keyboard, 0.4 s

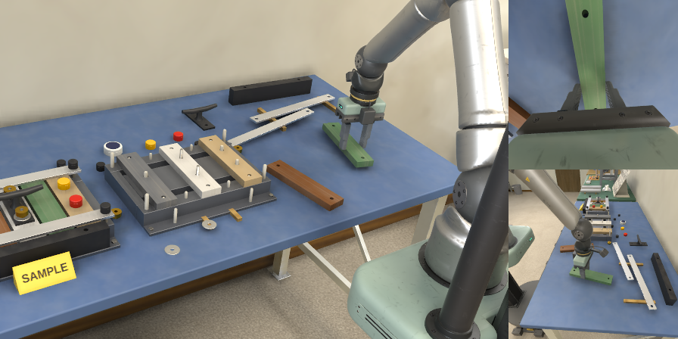R 339 778 1443, 0 100 0, 94 0 33, 46. Base. Camera 1592, 6 52 85, 99 -11 0

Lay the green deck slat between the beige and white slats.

> a49 r41 s30 q2 x13
